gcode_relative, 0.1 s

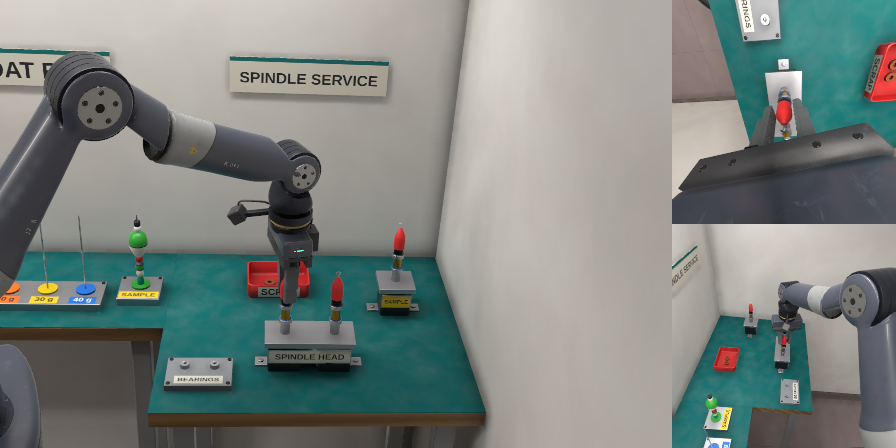R 583 79 150, -1 0 -100, 7 100 -1, 27. Base. Camera 186 -1042 921, 34 81 -48, 93 -36 6

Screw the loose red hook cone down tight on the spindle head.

G91 G1 X0.0 Y0.0 Z0.0 A0.0 B0.0 C0.0 S0.3
